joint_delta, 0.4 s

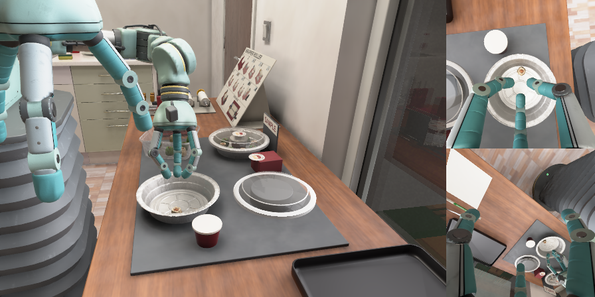R joints 124 78 -85 133 -116 147 93, 270 -361 314, 0 0 -100, 0 100 0, 142, tips 0 -82 147, 71 41 147, -71 41 147. L joints 84 18 -90 109 -114 79 -95, 407 -71 109, -8 -39 -92, -94 -27 20, 26, tips 0 21 147, 18 -10 147, -18 -11 147. Torso joints 397. Base. Camera 331 -656 425, 27 87 -41, 96 -29 2

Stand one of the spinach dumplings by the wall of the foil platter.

R493504500505501491506500 L512670523597474541578501t500500500i500500500m500500500 T504 B500500500
